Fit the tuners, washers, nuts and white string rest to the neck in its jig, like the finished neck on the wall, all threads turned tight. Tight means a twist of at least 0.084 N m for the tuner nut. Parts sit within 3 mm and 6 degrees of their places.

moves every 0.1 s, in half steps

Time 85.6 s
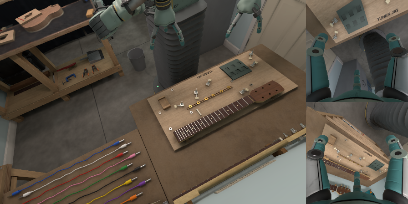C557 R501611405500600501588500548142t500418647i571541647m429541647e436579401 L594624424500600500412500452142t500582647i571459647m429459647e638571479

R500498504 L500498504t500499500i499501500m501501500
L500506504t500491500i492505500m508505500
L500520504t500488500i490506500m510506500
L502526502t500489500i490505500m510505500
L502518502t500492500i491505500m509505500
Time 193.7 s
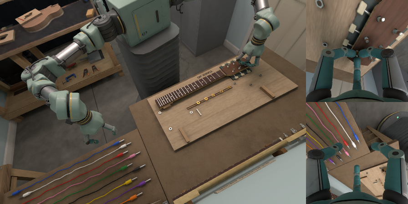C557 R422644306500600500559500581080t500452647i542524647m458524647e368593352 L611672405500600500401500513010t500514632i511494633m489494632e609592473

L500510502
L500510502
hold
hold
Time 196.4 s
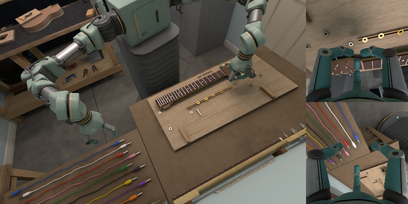C557 R422644306500600500559500581080t500452647i542524647m458524647e368593352 L584667377500600500427500432019t500517633i515492633m485491633e603594446

L460526462500454500500
L481528483498470500500
L494518496498486500500
hold
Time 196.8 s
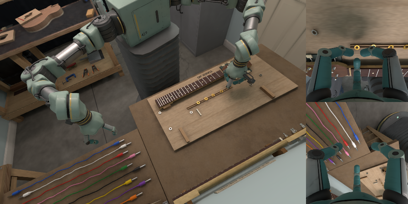C557 R422644306500600500559500581080t500452647i542524647m458524647e368593352 L580671373500600500440500420019t500517633i515492633m485491633e600598440

hold
hold
hold
hold
hold
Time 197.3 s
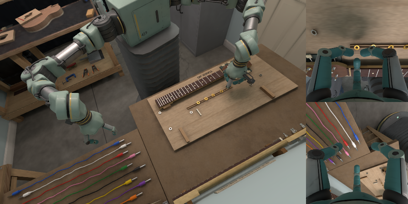C557 R422644306500600500559500581080t500452647i542524647m458524647e368593352 L580671373500600500440500420019t500517633i515492633m485491633e600598439

L502510504
L502524504
L502536504
L500538502
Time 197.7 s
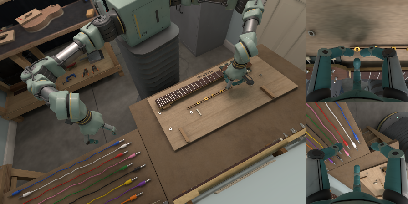C557 R422644306500600500559500581080t500452647i542524647m458524647e368593352 L580674373500600500440500420019t500517633i515492633m485491633e600600439

L500532502
L500524502
L500514502
Lt500495500i496502500m504502500
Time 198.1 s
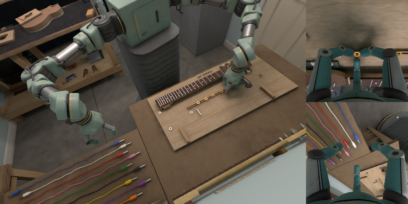C557 R422644306500600500559500581080t500452647i542524647m458524647e368593352 L580679373500600500440500420019t500517633i515492633m485491633e599603439

Li495502500
Lt500495500m504503500
Lt500496500i495502500m504503500
Lt500501500i499500500m501501500
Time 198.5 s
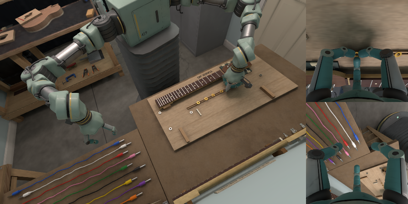C557 R422644306500600500559500581080t500452647i542524647m458524647e368593352 L580679372500600500440500420010t500512633i511493633m489493633e599603439

Lt500498498i497502497m504502497
Lt500497497i495503496m505503496
hold
Lt500497498
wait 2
L500494504
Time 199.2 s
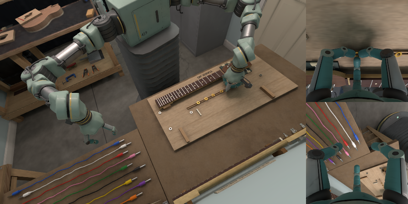C557 R422644306500600500559500581080t500452647i542524647m458524647e368593352 L580679372500600500440500420010t500513632i511494632m489494633e599603439

L502484504
L503460510500498502500
L511438519
L528428547500496500500
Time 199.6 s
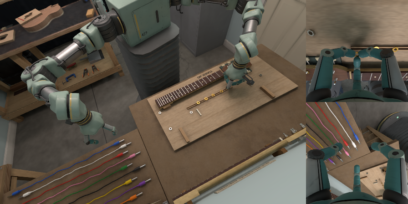C557 R422644306500600500559500581080t500452647i542524647m458524647e368593352 L581673374500600500441500420010t500513632i511494633m489494633e600600440

L546434578500496500500
L561452603500496500500
L568470616500496500500
L572484620500496500500
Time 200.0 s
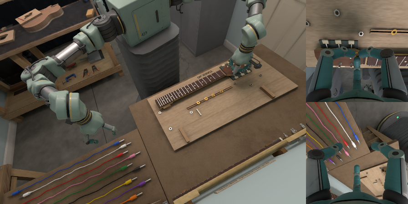C557 R422644306500600500559500581080t500452647i542524647m458524647e368593352 L592665391500600500443500418010t500513632i511494633m489494633e606594456

L572492620500494500500
L570496614
L563498605502496500500
L550500583
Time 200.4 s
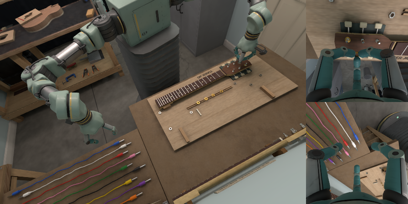C557 R422644306500600500559500581080t500452647i542524647m458524647e368593352 L603665409500600500445500417010t500513632i511494633m489494633e609594477

L533500560
L518500533500498500500
L507500514
hold
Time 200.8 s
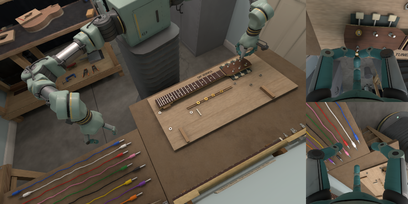C557 R422644306500600500559500581080t500452647i542524647m458524647e368593352 L607665415500600500446500416010t500513632i511494633m489494633e609594485

hold
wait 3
L500500502
L498504502
L498510502
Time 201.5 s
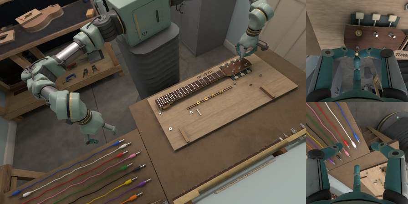C557 R422644306500600500559500581080t500452647i542524647m458524647e368593352 L607665415500600500446500416010t500513632i511494633m489494633e609594485

L498512502
L498512502
L500512502
L500512502
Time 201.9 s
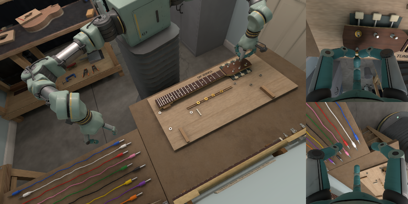C557 R422644306500600500559500581080t500452647i542524647m458524647e368593352 L606668415500600500446500416010t500513632i511494633m489494633e609595484

L500512502
L500510502
L500510502
L500510502
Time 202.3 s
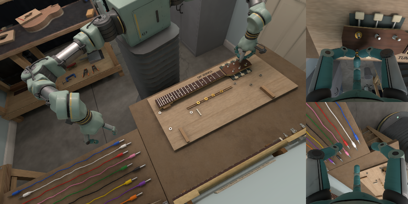C557 R422644306500600500559500581080t500452647i542524647m458524647e368593352 L607670415500600500446500416010t500513632i511494633m489494633e609596484

L498512502
L498512502
L500510502
L500508502
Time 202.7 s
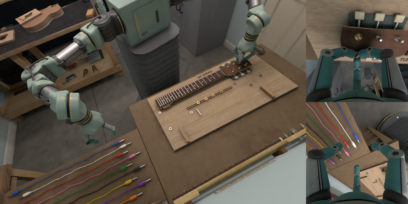C557 R422644306500600500559500581080t500452647i542524647m458524647e368593352 L607672415500600500446500416010t500513632i511494633m489494633e609597484

L500506502
hold
hold
hold
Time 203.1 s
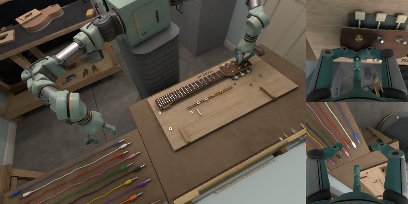C557 R422644306500600500559500581080t500452647i542524647m458524647e368593352 L607674415500600500446500416010t500513632i511494632m489494633e609597483

Lt500498499i497503498m504502497
Lt500499500i499501499m502501499
Lt500501500i501500500m499500500
Lt500502500i502498500m498499500
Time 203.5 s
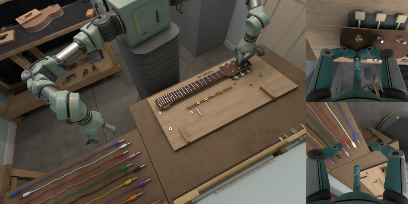C557 R422644306500600500559500581080t500452647i542524647m458524647e368593352 L607674415500600500446500416011t500513633i512494632m489494633e609597483

Lt500504500i503498500m496498500
Li503498500
hold
hold
hold
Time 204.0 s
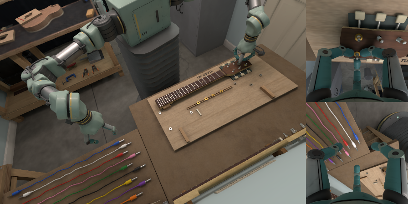C557 R422644306500600500559500581080t500452647i542524647m458524647e368593352 L607674415500600500446500416018t500517633i515492633m485492633e609597483

L500488502
L498478502
L492462498
L481452487500502500500
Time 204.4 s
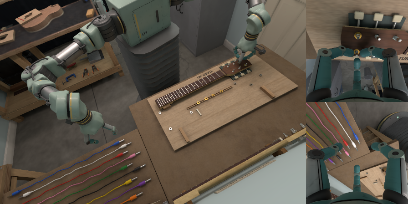C557 R422644306500600500559500581080t500452647i542524647m458524647e368593352 L606670414500600500446500416018t500517633i515492633m485492633e609596484

L456458462
L427476438
L406490419500502500500
L398498413500502500500
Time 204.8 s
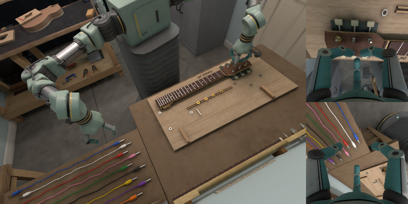C557 R422644306500600500559500581080t500452647i542524647m458524647e368593352 L594666404500600500445500417018t500517633i515492633m485492633e609595474

L396498413500504500500
L396498415
L396498415
L398498415500502500500
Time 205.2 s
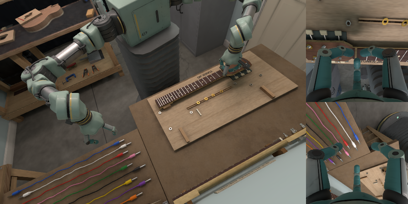C557 R422644306500600500559500581080t500452647i542524647m458524647e368593352 L576666389500600500443500418018t500517633i515492633m485492633e606596455

L398498413
L398496413498502500500
L398496415498502502500
L398498415498504502500
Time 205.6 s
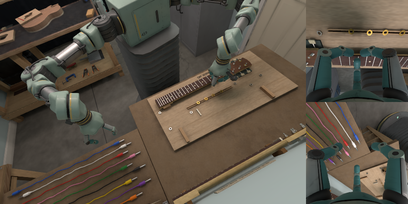C557 R422644306500600500559500581080t500452647i542524647m458524647e368593352 L559666373500600500442500418018t500517633i515492633m485492633e597597435

L400498415
L400498415
L404502419500502500500
L412508427
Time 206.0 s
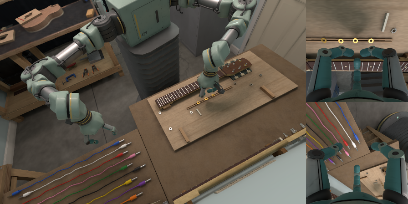C557 R422644306500600500559500581080t500452647i542524647m458524647e368593352 L542666358500600501441500419018t500517633i515492633m485492633e584598417

L435520447498502500500
L461528470498502500500
L485524489
hold
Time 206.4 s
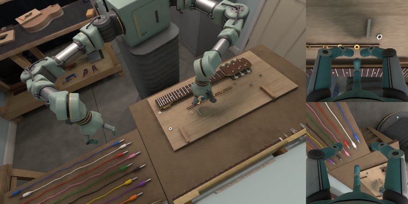C557 R422644306500600500559500581080t500452647i542524647m458524647e368593352 L535671353500600500440500420018t500517633i515492633m485492633e576601410

L500502502
hold
hold
hold
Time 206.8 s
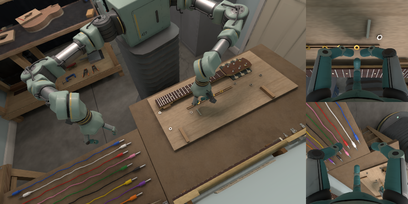C557 R422644306500600500559500581080t500452647i542524647m458524647e368593352 L535671352500600500440500420018t500517633i515492633m485492633e575601409

hold
hold
L502510502
L502524502
L502536502
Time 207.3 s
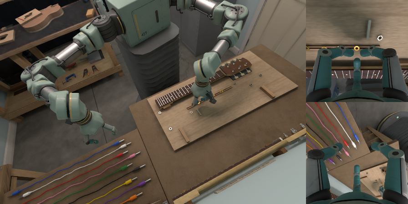C557 R422644306500600500559500581080t500452647i542524647m458524647e368593352 L535673352500600500440500420018t500517633i515492633m485492633e575602409

L502536502
L502532504
L500524504
L500514504
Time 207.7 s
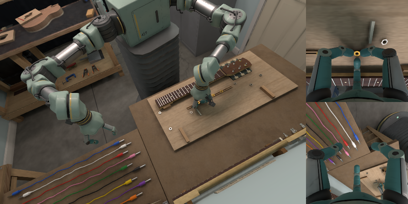C557 R422644306500600500559500581080t500452647i542524647m458524647e368593352 L535679352500600500440500420018t500517633i515492633m485492633e575606410

Lt500495500i496502500m504502500
Lt500495500m505502500
Lt500495500i496502500m505502500
Lt500496500i496502500m505503499
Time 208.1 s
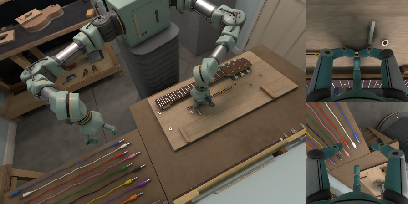C557 R422644306500600500559500581080t500452647i542524647m458524647e368593352 L535679352500600500440500420010t500512632i512493632m489493633e574607410

Lt500501500i499500500m501501499
Lt500498498i496502497m504503497
Li495503496m505503496
Lt500497498m504502497
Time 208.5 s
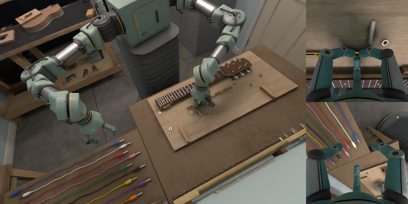C557 R422644306500600500559500581080t500452647i542524647m458524647e368593352 L535679352500600500440500420010t500513632i512494632m489494633e574607410

hold
hold
L502494504
L502484504
L506460508
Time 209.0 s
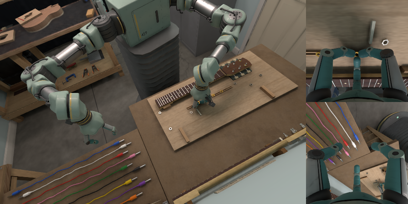C557 R422644306500600500559500581080t500452647i542524647m458524647e368593352 L535678352500600500440500420010t500512632i512494632m489494633e575606410

L513438515t500498499i497501498m503501498
L538428538500498500500
L563434563
L586452585500496500500i497502498
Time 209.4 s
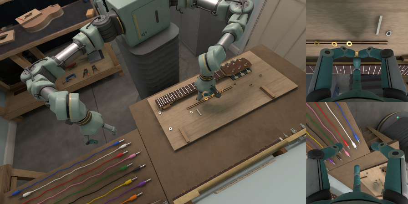C557 R421644306500600500559500581080t500452647i542524647m458524647e368593352 L542667359500600500441500419010t500512632i512494632m489494633e581599414

L597472595
L601486599
L601494599500498500500
L599496597500498500500
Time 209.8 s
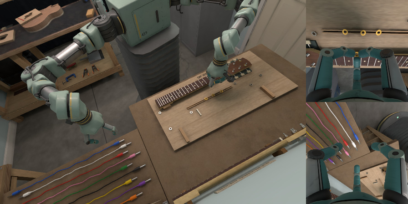C557 R422644306500600500559500581080t500452647i542524647m458524647e368593352 L559665375500600499442500418010t500512632i512494632m489494633e595596432

L599496597i496502497
L599496597502498500500t500498498m503502498
L599496599502496500500
L599496599
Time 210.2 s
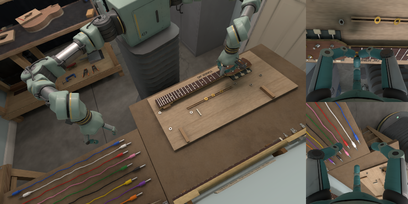C557 R422644306500600500559500581080t500452647i542524647m458524647e368593352 L576665391500600500443500417010t500513632i512494632m489494633e605594452

L599496597
L595496593500498500500
L588498585
L569500568500498500500
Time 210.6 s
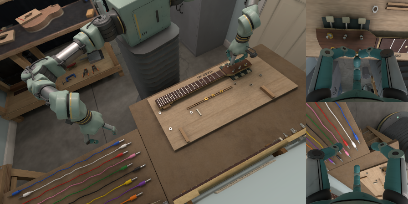C557 R422644306500600500559500581080t500452647i542524647m458524647e368593352 L592665406500600500444499417010t500513632i512494632m489494633e609593472

L548502547
R500498502 L527502525
hold
L502498504t500497498i495502497
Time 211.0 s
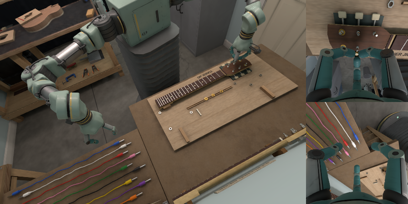C557 R422644306500600500559500581080t500452647i542524647m458524647e368593352 L597665411500600500445500417010t500513632i512494632m489494633e609593479

hold
hold
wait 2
L500500502
L498506502
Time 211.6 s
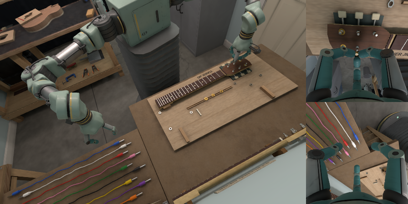C557 R422644306500600500559500581080t500452647i542524647m458524647e368593352 L597665411500600500445500417010t500513632i512494632m489494633e609593479

L498510502
L498512502
L500512502
L500512504
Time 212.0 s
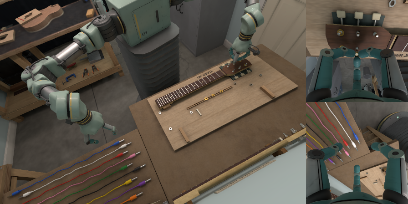C557 R422644306500600500559500581080t500452647i542524647m458524647e368593352 L597667411500600500445500417010t500513632i512494632m489494633e609594479

L500512504
L500512502
L500512502
L498510502
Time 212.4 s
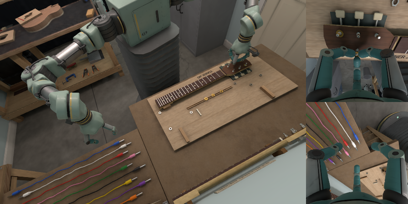C557 R422644306500600500559500581080t500452647i542524647m458524647e368593352 L597670411500600500445500417010t500513632i512494632m489494633e609595479

L498510502
L498510502
L500512502
L500510502
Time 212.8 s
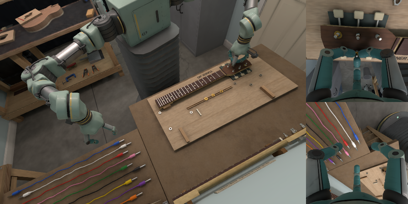C557 R422644306500600500559500581080t500452647i542524647m458524647e368593352 L597672411500600500445500417010t500513632i512494632m489494633e609596478

L500510504
L500506504
hold
hold
